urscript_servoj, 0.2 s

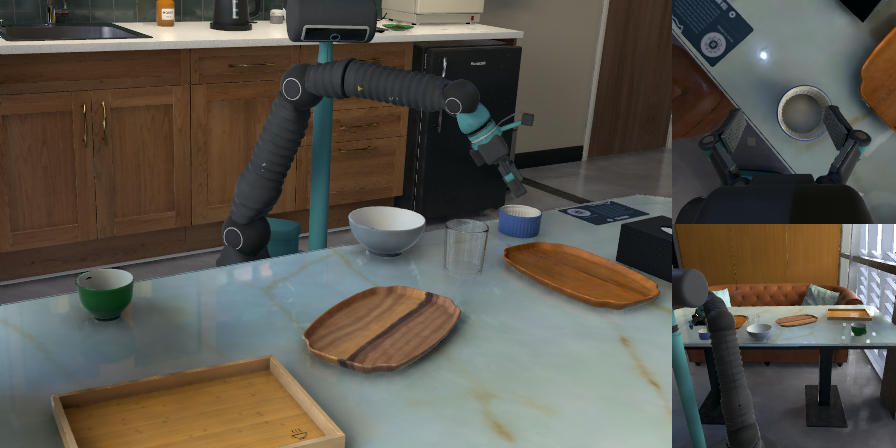R joints -73 16 77 17 53 151, 203 659 87, -6 61 -79, 100 10 0, 96. Torso joints 140. Camera 2038 655 591, -93 -20 -32, -22 97 5
servoj([-1.2754, 0.2806, 1.3368, 0.3016, 0.9188, 2.6409])
rq_move(0)
set_torso([0.140])

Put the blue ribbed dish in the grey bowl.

servoj([-1.2252, 0.2842, 1.3614, 0.3341, 0.9047, 2.5804])
